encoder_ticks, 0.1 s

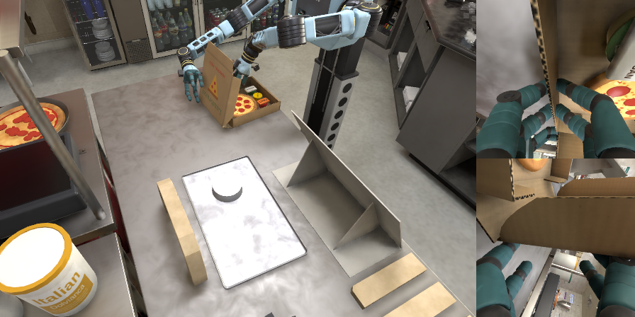R joints 50 18 -46 37 128 -68 -115, 615 -64 84, 18 96 -21, -19 24 95, 74, tips 19 -50 134, 19 40 134, -19 40 134, -19 -40 134. L joints 91 -5 -120 97 54 -66 30, 424 -96 35, 50 -9 -86, 0 99 -11, 0, tips 18 6 129, 19 -6 130, -19 -7 130, -19 5 130. Torso joints 758. Base. Camera 945 963 811, -31 -60 -73, -89 46 0
2615,2254,1527,2465,3506,1276,736,74,19,-50,134,19,40,134,-19,40,134,-19,-40,134,3086,1992,687,3152,2658,1301,2389,0,18,6,129,19,-6,130,-19,-7,130,-19,5,130,758,0,0,2048

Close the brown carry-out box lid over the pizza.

2615,2238,1532,2432,3504,1278,724,111,19,-61,131,19,68,128,-19,61,131,-19,-60,131,3086,1992,684,3148,2657,1305,2383,0,18,-20,112,19,36,90,-19,32,95,-19,-33,95,758,0,0,2048
